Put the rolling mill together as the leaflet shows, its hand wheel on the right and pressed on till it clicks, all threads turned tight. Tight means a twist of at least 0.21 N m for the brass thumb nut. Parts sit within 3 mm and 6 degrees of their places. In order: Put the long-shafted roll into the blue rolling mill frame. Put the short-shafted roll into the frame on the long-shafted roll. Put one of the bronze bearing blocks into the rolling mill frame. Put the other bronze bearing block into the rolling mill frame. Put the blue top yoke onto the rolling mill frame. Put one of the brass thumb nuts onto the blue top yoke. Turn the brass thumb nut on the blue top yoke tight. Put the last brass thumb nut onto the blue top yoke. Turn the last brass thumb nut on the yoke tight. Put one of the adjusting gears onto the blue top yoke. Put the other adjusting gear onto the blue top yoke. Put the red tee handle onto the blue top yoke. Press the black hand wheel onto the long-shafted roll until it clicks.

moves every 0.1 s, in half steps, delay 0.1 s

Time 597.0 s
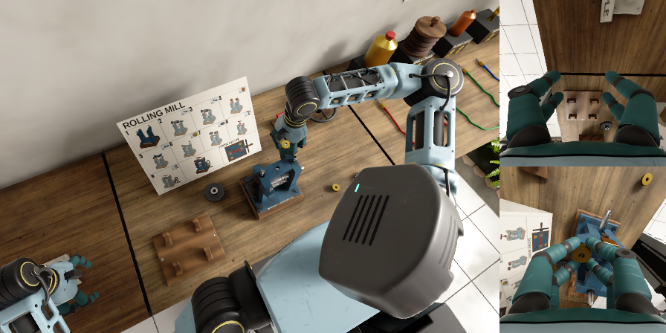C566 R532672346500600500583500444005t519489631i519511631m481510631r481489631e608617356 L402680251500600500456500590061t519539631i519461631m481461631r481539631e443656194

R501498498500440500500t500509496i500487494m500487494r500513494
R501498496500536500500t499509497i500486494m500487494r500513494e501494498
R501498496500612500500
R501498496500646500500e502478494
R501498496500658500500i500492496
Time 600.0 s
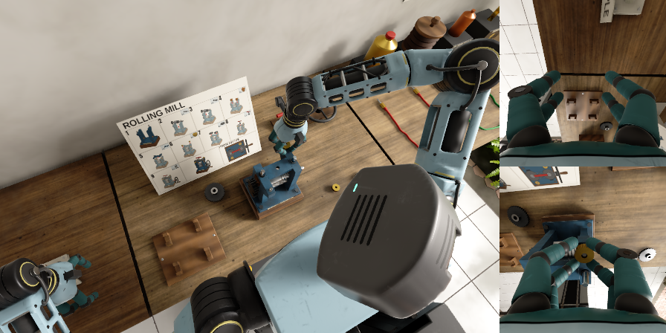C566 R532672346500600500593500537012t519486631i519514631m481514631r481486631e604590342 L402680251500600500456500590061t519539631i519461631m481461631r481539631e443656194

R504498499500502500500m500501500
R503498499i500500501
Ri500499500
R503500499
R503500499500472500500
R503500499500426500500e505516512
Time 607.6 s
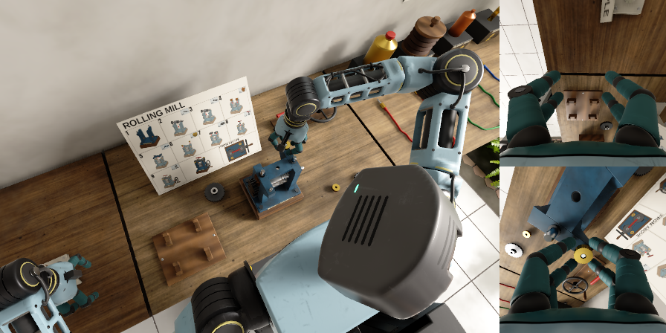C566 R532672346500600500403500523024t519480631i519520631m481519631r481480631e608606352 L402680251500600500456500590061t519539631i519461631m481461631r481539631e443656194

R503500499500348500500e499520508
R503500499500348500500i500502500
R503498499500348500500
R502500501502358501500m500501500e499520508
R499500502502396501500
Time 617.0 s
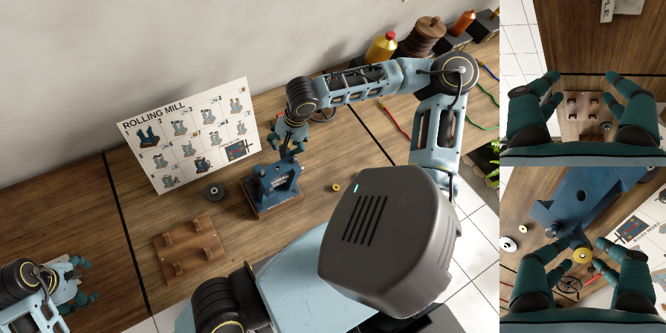C566 R532672346500600500401500514034t519475631i519525631m481524631r481476631e608608352 L402680251500600500456500590061t519539631i519461631m481461631r481539631e443656194

R501498504504420501500
R499498510508462501500
R498496518510488501500
R498496520512498502500
R498496518511500504500
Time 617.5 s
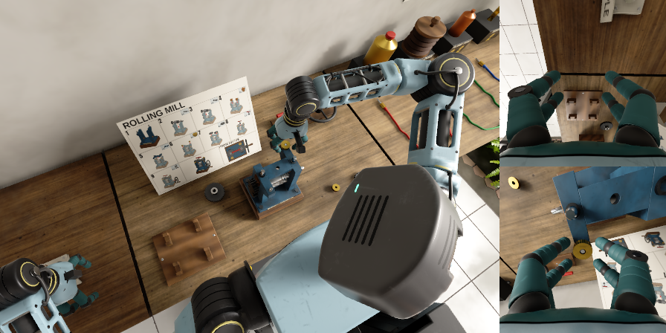C566 R532672349499600504402500479034t519475631i519525631m481524631r481476631e608610353 L402680251500600500456500590061t519539631i519461631m481461631r481539631e443656194

R500498513
hold
R503498503502502501500
R502498501e497492497
hold
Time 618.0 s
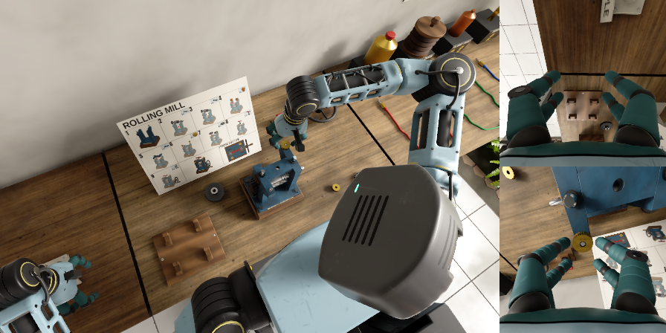C566 R531672351498600508402499479034t519475631i519525631m481524631r481476631e609609353 L402680251500600500456500590061t519539631i519461631m481461631r481539631e443656194

hold
hold
R503500497500498500500
Rt500506500i500494500m500495501r500505501
R503500497503498499500i500489500m500490501r500510501
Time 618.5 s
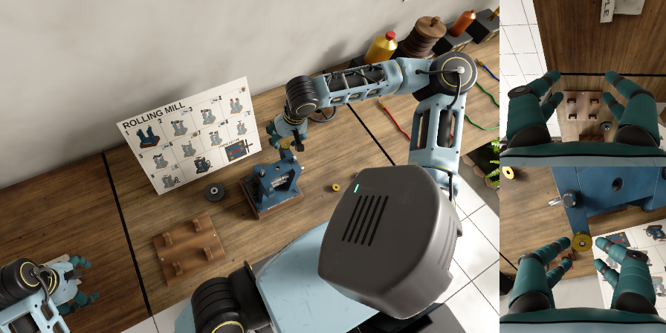C566 R531671351498600508402500479032t519476631i519524631m481524631r481476631e608608353 L402680251500600500456500590061t519539631i519461631m481461631r481539631e443656194

Rt500506500m500490500r500510500
Rt500501500i500498500m500494500r500506500
R503500499500500500500t500508497i500490496m500491496r500509496
Rt500520491i500472486m500476487r500524487
R504500501500502500500t500529485i500460475m500465476r500535476
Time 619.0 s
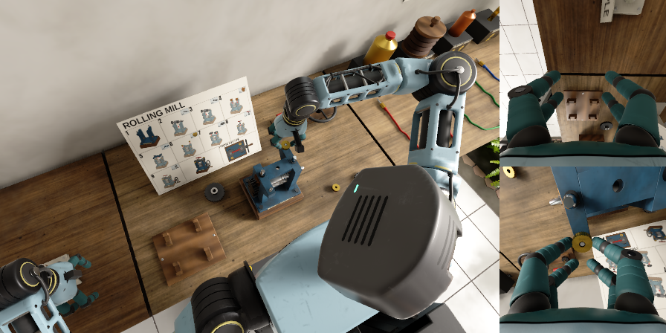C566 R531672350498600509402500479021t519481631i519519631m481508628r481492628e608608353 L402680251500600500456500590061t519539631i519461631m481461631r481539631e443656194

R504498499500508500500i500460475m500472480r500528480
R504498499500518500500m500475482r500525482
R506498500500530500500i500460474
R508498501500538500500t500528486r500526482
R508498501500538500500m500475482
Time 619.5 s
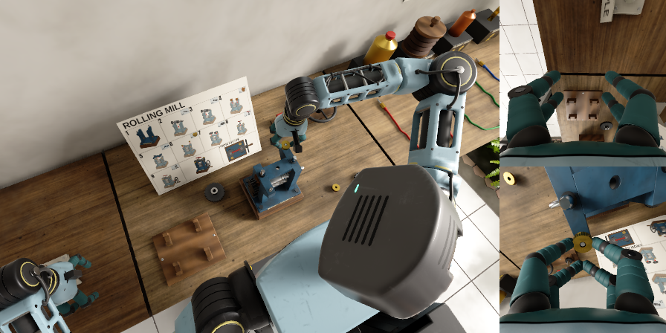C566 R532672351499600509400500492020t518482630i519519631m481505626r481495626e608608352 L402680251500600500456500590061t519539631i519461631m481461631r481539631e443656194

R508498501500532500500
R506498500500522500500
hold
hold
hold
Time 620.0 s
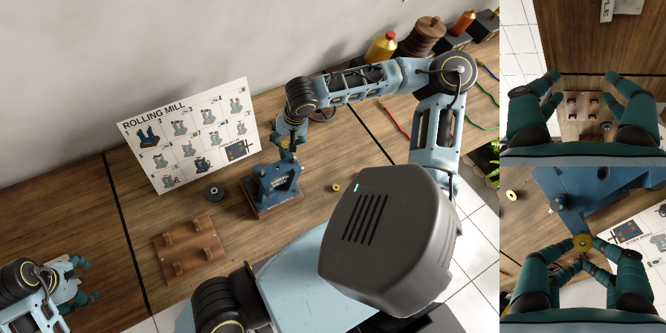C566 R533672351501600509400500506020t518482630i519518631m481505626r481495626e608608352 L402680251500600500456500590061t519539631i519461631m481461631r481539631e443656194

Rt501526487m500475483r500525483
hold
R504498495500506500500
R504498495500514500500i499460475r500524483
R506498496500524500500
R506498494500528500500e497492497
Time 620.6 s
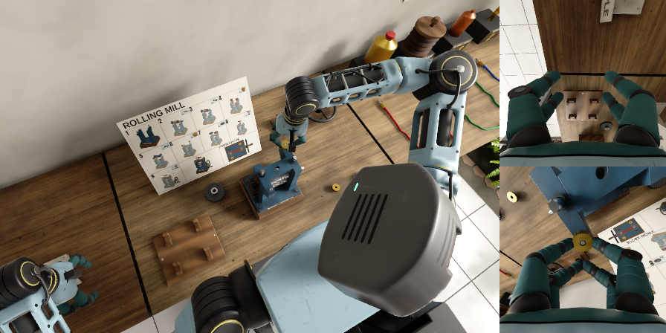C566 R533672351501600509401500511020t518482630i519518631m481505626r481495626e608607352 L402680251500600500456500590061t519539631i519461631m481461631r481539631e443656194

R506498494499526502500e499490496
hold
Rt501526488i499461476m500476484
hold
hold
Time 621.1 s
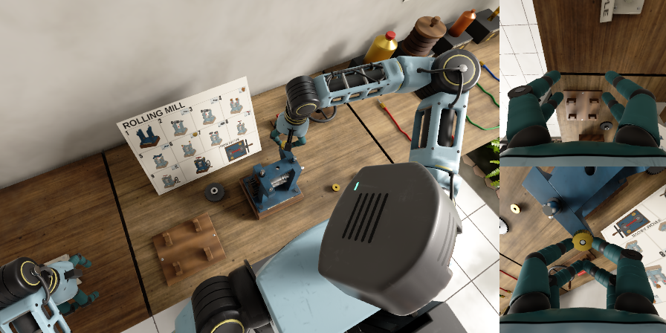C566 R533672351502600509403500523020t517482630i519518631m481505626r481495626e608606352 L402680251500600500456500590061t519539631i519461631m481461631r481539631e443656194

Rt501525488i499461476r500524484
Ri499462476
Ri499462476m500477484r500523484
Rt502525488i498462476
Ri498462476
Ri498461476
Ri498461476
Ri498461476m500476484
Ri498461476r500524484
Ri498461476
Ri498461476
Ri498461476
Ri498461476
Ri498461476
Ri498461476
Rt501526488i498460474m500475483r500525483
Rt501531483i498454466m500469476r500531475
R501498492i498454465m500469475
Rt501532482i498454464r500531474
Ri498454464
R501498490500510500500i498454464
R504498489500522500500i498454464
R506498489500532500500i498454464
R506498489498536499500i497454464
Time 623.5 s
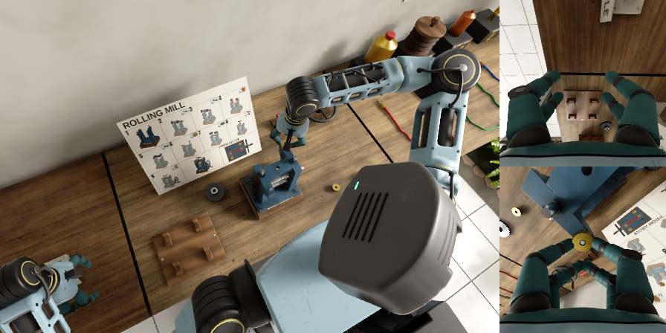C566 R534672351502600509405499532019t518482630i519518631m481505626r481495626e608606352 L403680251500600500456500590061t519539631i519461631m481461631r481539631e443656194

R504498493498528499500i497454464
R504498495498518499500i497454464
Ri497454464
Ri497454464
Ri497454464
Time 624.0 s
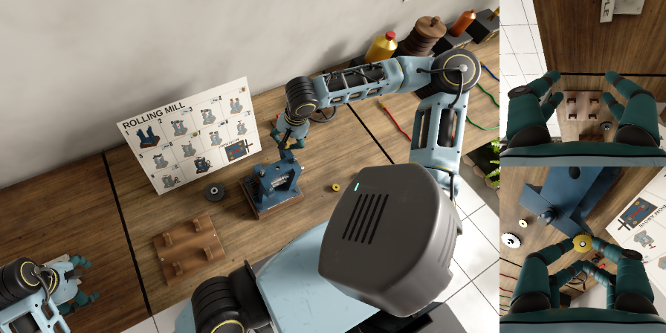C566 R534672350504600508410500543020t517482630i519518631m481505626r481495627e608606352 L402680251500600500456500590061t519539631i519461631m481461631r481539631e443656194

Ri497454464
Rt501522490i498466480m500478485r500522485
Rt500505498i499491497m500494497r500506497
Rt500498500i500502500m500502500r500499500
Rt500496500i500503500m500503500r500497500
Rt501494500i500506500m500509501r500491501
Rt501493501i500506500m500513503r500487503
Rt501497500i500503500m500514503r500486503
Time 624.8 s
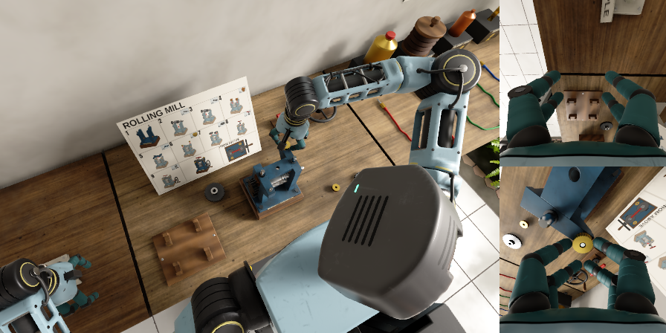C566 R534671350504600508410500543033t518475631i519524631m481513628r481487628e608606352 L402680251500600500456500590061t519539631i519461631m481461631r481539631e443656194

Rm500511503r500489503
R503498499t500501500
R503492499m500504501r500496501
R505482497502504501500
R513470494503512499500r500498500
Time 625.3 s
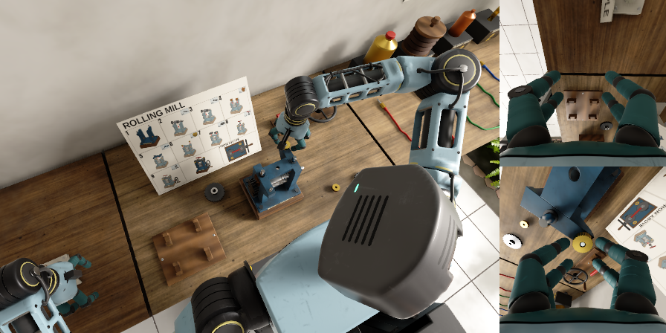C566 R534671350504600508410500544034t518475631i519526631m481524631r481476631e608605351 L402680251500600500456500590061t519539631i519461631m481461631r481539631e443656194

R525464489505524497500t500496500i500503500m500505500r500495500
R542464482506544496500
R560476477508566494500i500503500e530474478
R577500470509586490500e535478478
R589526466508600488500e535488482
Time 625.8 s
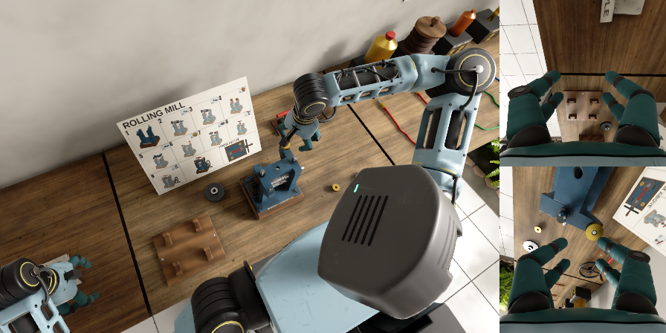C566 R542665347510599510429500571041t518471631i519528631m481529631r481472631e613601348 L402680251500600500456500590061t519539631i519461631m481461631r481539631e443656194

R596552462507610483500e535498488
R598570462506614483500
R600582463504614480500
R600588463502612482500
R599594460498612480500e560574509
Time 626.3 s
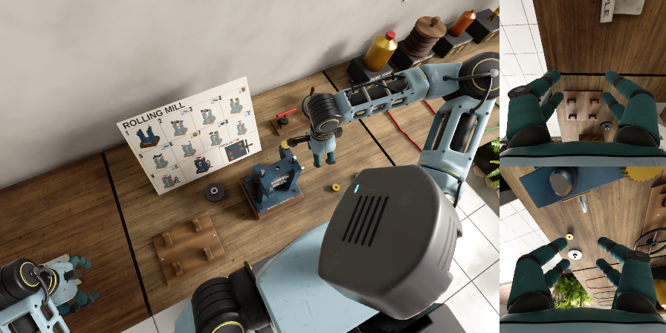C566 R562679339526597500499500600041t518471631i519529631m481529631r481471631e621604347 L402680251500600500456500590061t519539631i519461631m481461631r481539631e443656194

R599600460495612482500e582612505
R598606462493612483500e600636490
R597608466490608484500e606636465
R590602468492598487500e604610443
R578588473492582487500e587584438
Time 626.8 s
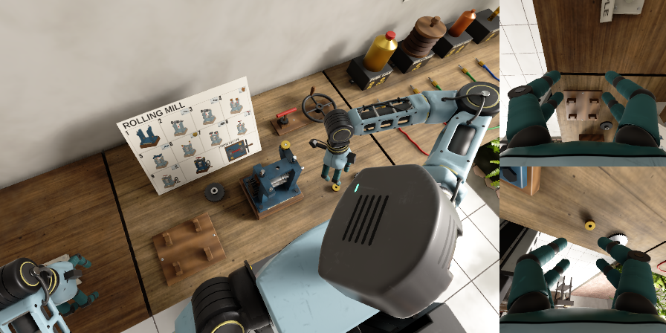C566 R581700332526593473569502572041t518471631i519529631m481529631r481471631e640628343 L402680251500600500456500590061t519539631i519461631m481461631r481539631e443656194

R558564477494560492500
R538544485496540494500
R520522492499522497500
R509510497
hold
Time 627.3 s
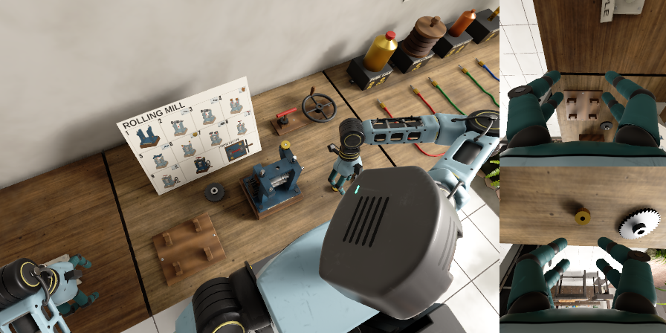C566 R589709328520591463588500548041t518471631i519529631m481529631r481471631e649635335 L402680251500600500456500590061t519539631i519461631m481461631r481539631e443656194

hold
R503510499
R503524499
R503544499
R502560501
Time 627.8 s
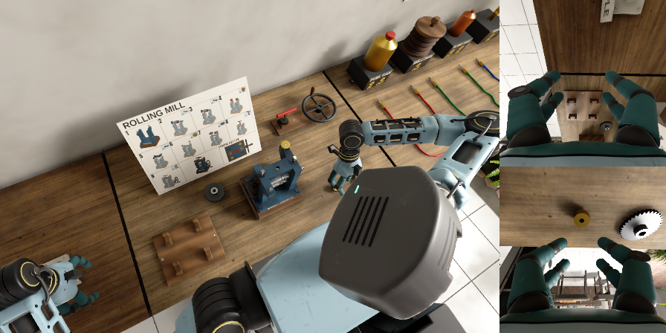C566 R589712328520591463588500548041t518471631i519529631m481529631r481471631e648636336 L402680251500600500456500590061t519539631i519461631m481461631r481539631e443656194

R502564501
R501558498
R501542498
R501528498
hold
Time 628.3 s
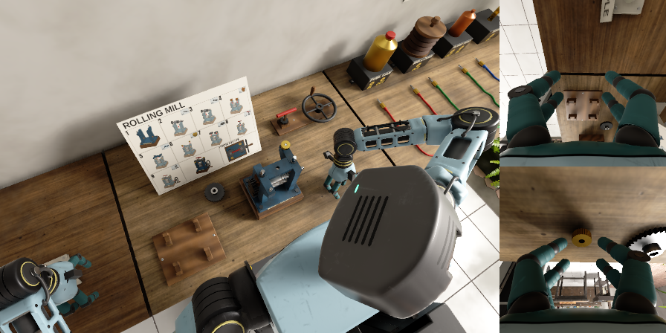C566 R589723328521590463588500548041t518471631i519529631m481529631r481471631e645638340 L402680251500600500456500590061t519539631i519461631m481461631r481539631e443656194

R503506499
hold
Rt500506500i500494500m500495500r500506500
Rt500512500i500488500m500489500r500512500
Rt500512500i500488500m500488500r500512500
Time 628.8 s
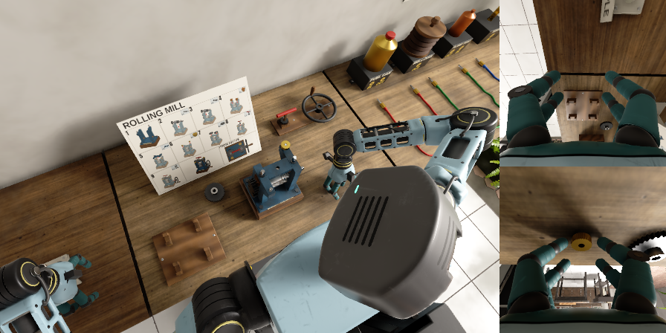C566 R589724328520591463588500548031t518476631i519524631m481525631r481476631e645638340 L402680251500600500456500590061t519539631i519461631m481461631r481539631e443656194

Rt500511500i500488500m500489500r500511500
Rt500502499i500496498m500497499r500503499
Rt500506497i500488495m500492497r500508496
Rt500512494i500480490m500486493r500514492
Ri500479491m500486493r500515493
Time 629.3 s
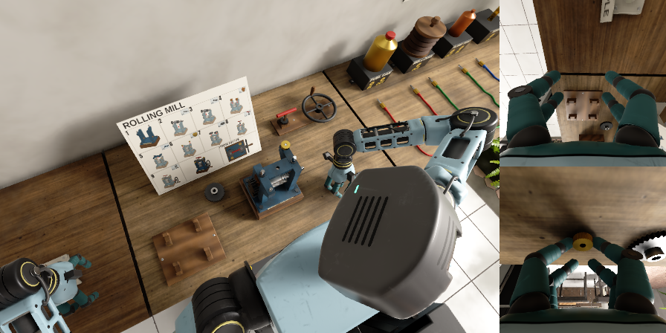C566 R589724328520591463588500548022t518481631i519519631m481511628r481490628e645638340 L402680251500600500456500590061t519539631i519461631m481461631r481539631e443656194

Rt500515495i500478491m500488495r500512495
Rm500493497r500507498
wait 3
R501494498
R501486498
R496466499500496500500
R489446496500488500500
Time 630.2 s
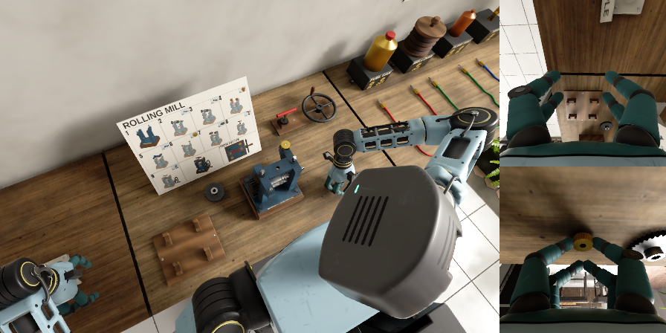C566 R589723328520591463588500548021t518482631i519519631m481507626r481495626e645638339 L402680251500600500456500590061t519539631i519461631m481461631r481539631e443656194

R475416494500478500500
R461394490500466500500
R449374488501456498500
R440364485501448498500
R432360482499440497500
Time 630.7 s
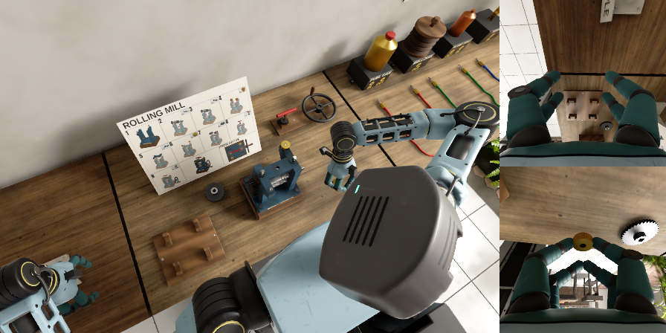C566 R582704327527591469577500564021t518482631i519519631m481507626r481495626e639632344 L403680251500600500456500590061t519539631i519461631m481461631r481539631e443656194

R427362479498434499500
R417372477498426499500
R407384474498418499500
R394400470498406499500
R385416467496398499500e320418509
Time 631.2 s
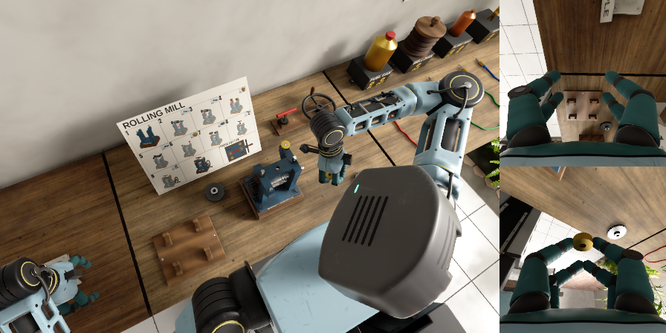C566 R566677324539591486536499593021t518482631i519519631m481507626r481495626e614618354 L402680251500600500456500590061t519539631i519461631m481461631r481539631e443656194

R377432465496390499500e323406483
R373446463498386499500e334400455
R373460463498386499500e352420444
R377472465499386502500e372438436
R388480470497396501500e396454437
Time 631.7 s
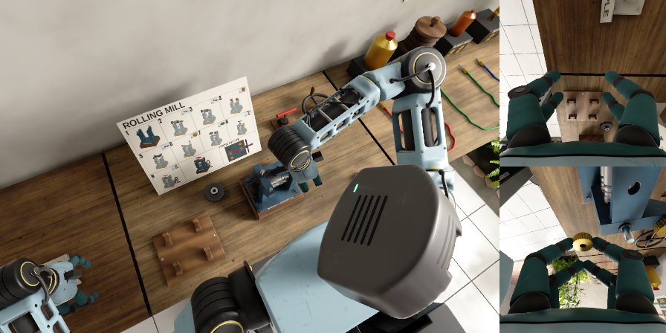C566 R541665318540590517461500592021t518482631i519519631m481507626r481495626e581601347 L402680251500600500456500590061t519539631i519461631m481461631r481539631e443656194

R401486474499408502500e420472449
R426490481499430502500e444488465
R448494485499450502500e462498480
R471496491499472502500
R489498496499486502500
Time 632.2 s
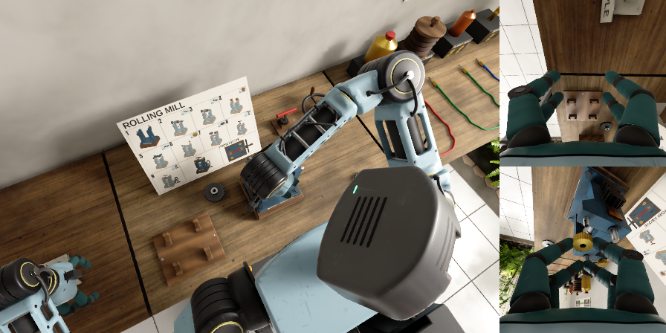C566 R523663314526590534419501559021t518482631i519519631m481507626r481495626e569597340 L402680251500600500456500590061t519539631i519461631m481461631r481539631e443656194

hold
R503500499
hold
hold
R503506499
R504514499499500502500
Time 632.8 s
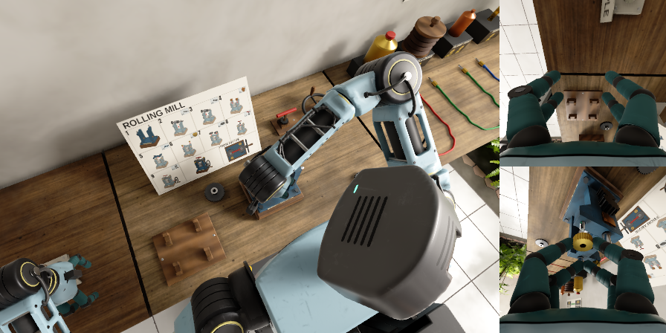C566 R522663314524591535417500556021t518482631i519519631m481507626r481495626e569597340 L402680251500600500456500590061t519539631i519461631m481461631r481539631e443656194

R504524499
R504528501499500504500
R504526499
R504524499
R503518499
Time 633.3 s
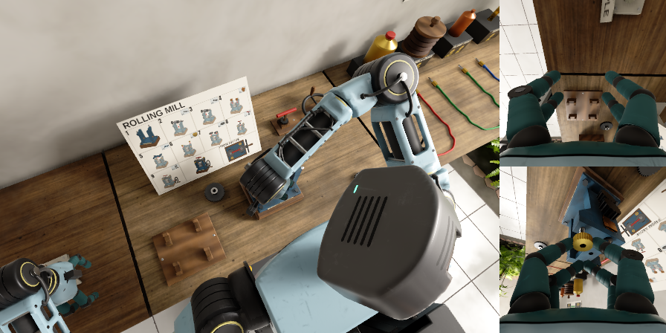C566 R522667314523591534417500556021t518482631i519519631m481507626r481495626e568599341 L402680251500600500456500590061t519539631i519461631m481461631r481539631e443656194

R503514499
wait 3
Rt500507498i500488497m500496499r500503499
Rt501500500i500501500m500499500r500499500
Rt500498500i500502500m500502500r500498500
Rt500496500i500504500m500504500r500496500
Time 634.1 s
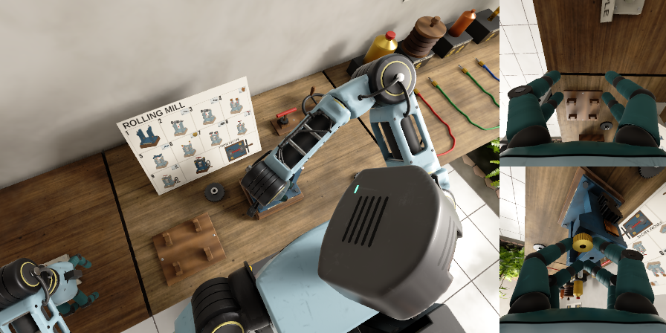C566 R522669314522591534417499556023t518480631i519520631m481508627r481494627e568600342 L402680251500600500456500590061t519539631i519461631m481461631r481539631e443656194

Rt500493500i500507500m500511502r500488502
Rt500493500m500513503r500485503
Rt500497500i500503500m500513503r500486503
Rm500509502r500490502
R503500499497500503500m500506501r500494502
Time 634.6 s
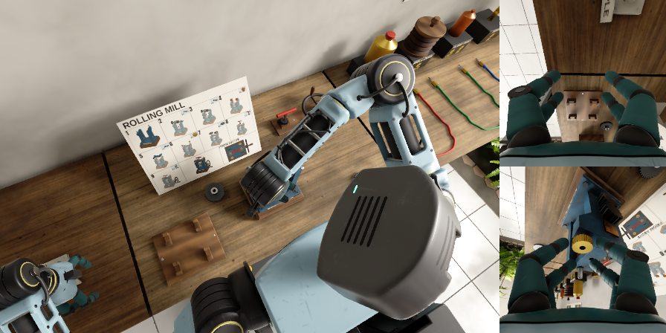C566 R522670314522591534417499556037t518473631i519527631m481521630r481479630e568600342 L402680251500600500456500590061t519539631i519461631m481461631r481539631e443656194

R501500496487500508500
R498502493473500519500m500502501
R497504491455500530500r500499500
R495506490449500534500t501511500i500488500m500490500r500510500
R497504491454500531500t501503500i500495499m500496499r500505499
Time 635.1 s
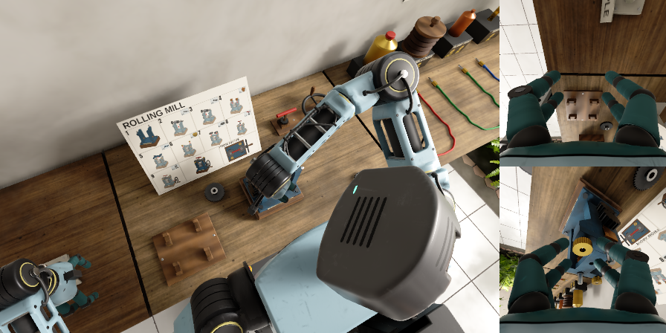C566 R521670313512597519417500556036t518474631i519526631m481526631r481475631e577605349 L402680251500600500456500590061t519539631i519461631m481461631r481539631e443656194

R498504493466474521500t500503500i500496500m500496500r500504500
R498500493480430510500t500505500i500495500m500496500r500505500e527530519
R499500496491388503500t500505500r500504500
R501500498498362499500t500505500m500496500r500504500
R504500499501354498500t500503499i500495499m500496499r500504499
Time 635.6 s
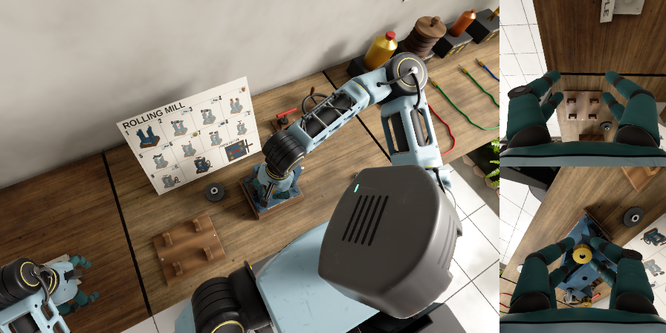C566 R520671311499600500402499520017t519483631i519517631m481517631r481483631e584612354 L402680251500600500456500590061t519539631i519461631m481461631r481539631e443656194

R504500499501350498500t500506498i500490497m500490497r500510497e493530508
R504500499500350500500t500502499i500497499m500498499r500502499
R503500499500350500500t500499501i500502501m500501501r500498501
R503500499500350500500e492524504
R503500499503350499500
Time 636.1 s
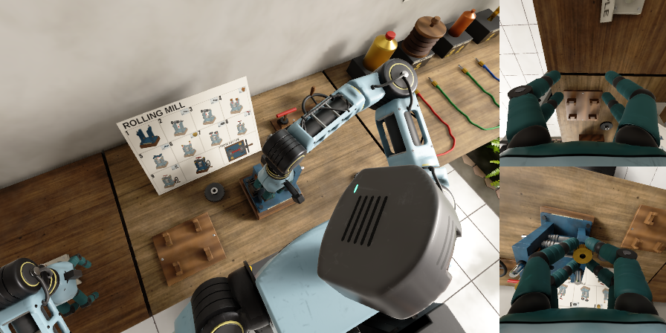C566 R520671311500600500434500425010t519486630i519513630m481513630r481487630e583619355 L402680251500600500456500590061t519539631i519461631m481461631r481539631e443656194

R503500499502352501500
R503500499502352501500i500501500
R503498499500352500500
R503500499501350498500e491518501
R503500499501350498500
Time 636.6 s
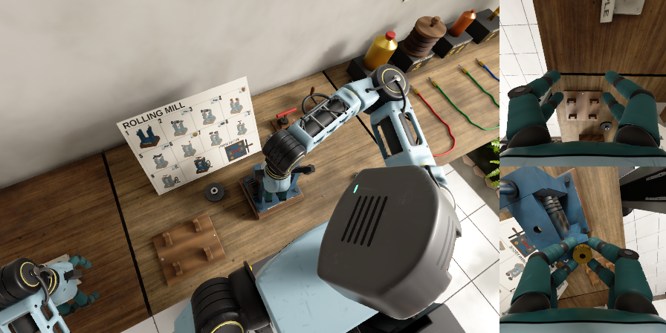C566 R520671311499600500532500405013t519485631i519515631m481515631r481485631e582624356 L402680251500600500456500590061t519539631i519461631m481461631r481539631e443656194

R503500499502350501500
R504500499502350501500t500505500i500495500m500495500r500505500
R504500499502350501500
R504500499500350500500t500505500i500495500r500505500e496518501
R503500499500350500500t500503499i500496499m500496499r500504499
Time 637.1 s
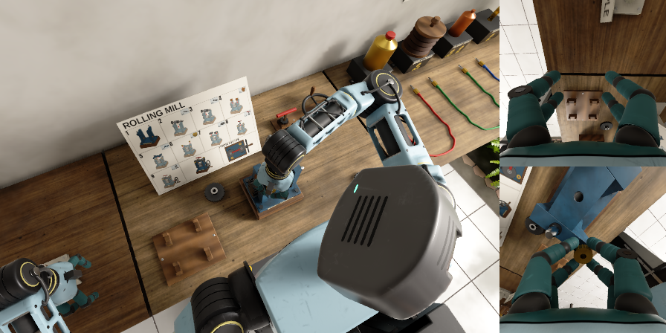C566 R520671311500600501598500482006t519489631i519511631m481511631r481489631e581628357 L402680251500600500456500590061t519539631i519461631m481461631r481539631e443656194

R503498499500402500500t500506497i500491496m500491496r500509496
R503498499500494500500t500509496i500486494m500487494r500513494
R503498499500582500500t500507497i500488495m500489495r500511495
R503498499499634502500i500491496m500491496e504482499
R503498499501654503500t500503499m500493497r500506497
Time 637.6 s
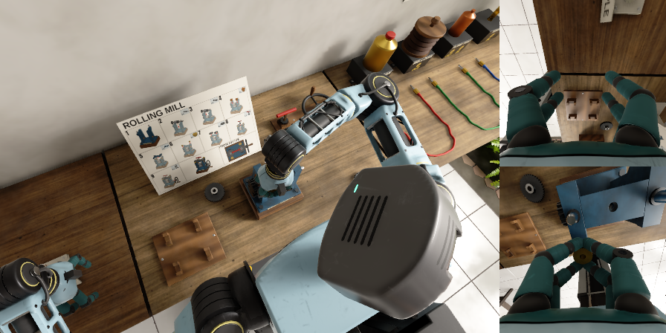C566 R520671311500600500600500506000t519495629i519505629m481505629r481495629e581629357 L402680251500600500456500590061t519539631i519461631m481461631r481539631e443656194

R503498499500658500500t499502499i500495498m500495498r500504498
R503498499500660500500t499501500i500497499m500497499r500503499e503472497
R502498501498660499500t499500500i500498499m500498499r500501499
R502498501500660500500i500499500m500499500r500501500
R503498499499658502500t500499500i500499500m500499500r500500501
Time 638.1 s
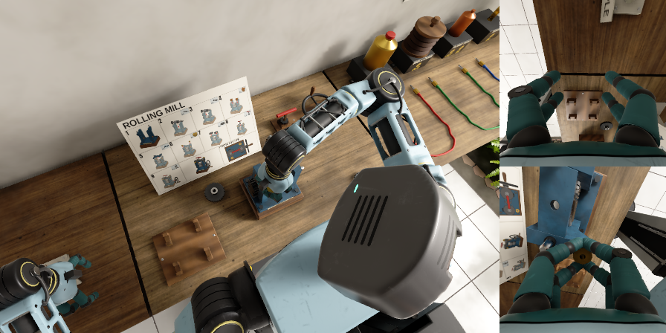C566 R520671311500600500550500413000t519494629i519506630m481506629r481494629e582624356 L402680251500600500456500590061t519539631i519461631m481461631r481539631e443656194

R503498499499658502500t500499501i500499500m500499500e504472495
R503498499499658502500i500500499m500499500r500499500
R502500501500660500500i500501500m500501500
R502500501500660500500t500499500e502468492
R502500501499660502500
